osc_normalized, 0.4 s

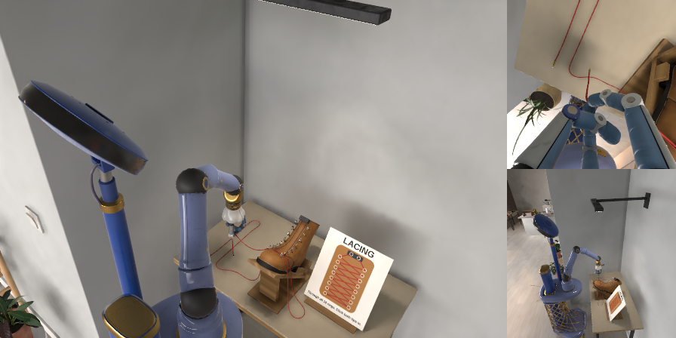R 459 205 989, 0 0 -100, 0 -100 0, 11, tips 0 27 98, 6 -1 135, -7 0 134. Base. Camera -470 -597 2174, 65 50 -57, 62 -78 2

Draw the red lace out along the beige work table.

[0.000, 0.000, 0.000, 0.000, 0.000, 0.000, 0.89, 0.000, 0.007, 0.004, 0.000, 0.000, 0.000, 0.000, 0.000, 0.000, 0.000, 0.000, 0.000]
